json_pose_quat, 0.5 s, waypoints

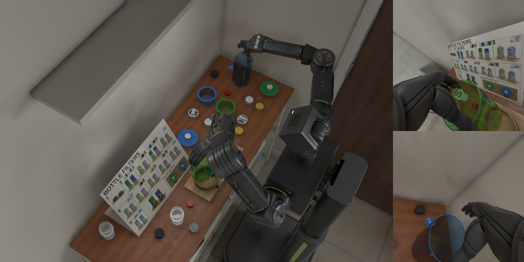R 547 -525 203, 0 0 -100, 76 -65 0, 81, tips 12 -23 96, 18 101 97, 3 102 98, -11 102 94, -24 99 77. L 415 102 274, 0 0 -100, -47 -88 0, 81, tips 12 12 103, 18 -89 104, 4 -88 105, -11 -84 103, -23 -84 88. Base. Camera 25 772 1704, 28 -45 -85, -85 -53 0
{"right": {"position": [0.547, -0.525, 0.203], "rotation": [0.001, -0.909, -0.416, 0.000], "gripper": 0.081, "thumb": [0.012, -0.023, 0.096], "index": [0.018, 0.101, 0.097], "middle": [0.003, 0.102, 0.098], "ring": [-0.011, 0.102, 0.094], "little": [-0.024, 0.099, 0.077]}, "left": {"position": [0.415, 0.102, 0.274], "rotation": [0.002, -0.970, 0.242, 0.002], "gripper": 0.081, "thumb": [0.012, 0.012, 0.103], "index": [0.018, -0.089, 0.104], "middle": [0.004, -0.088, 0.105], "ring": [-0.011, -0.084, 0.103], "little": [-0.023, -0.084, 0.088]}, "base": [0.000, 0.000, 0.000]}

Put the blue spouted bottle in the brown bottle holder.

{"right": {"position": [0.547, -0.524, 0.203]}, "left": {"position": [0.399, 0.075, 0.260], "rotation": [0.003, -0.991, 0.133, 0.001], "gripper": 0.072, "thumb": [0.013, 0.000, 0.106], "index": [0.016, -0.083, 0.106], "middle": [0.003, -0.087, 0.105], "ring": [-0.011, -0.083, 0.103], "little": [-0.023, -0.085, 0.088]}}
